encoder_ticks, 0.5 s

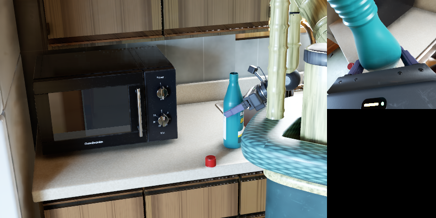R joints -44 54 3 134 129 59 -9, 250 423 304, -17 82 -55, 98 20 0, 87. Torso joints 870. Camera -1191 -263 913, 78 52 -35, 55 -84 -4
1549,2663,2083,3569,3513,2720,1947,87,870

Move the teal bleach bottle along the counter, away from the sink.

1546,2667,2080,3571,3520,2722,1938,110,869
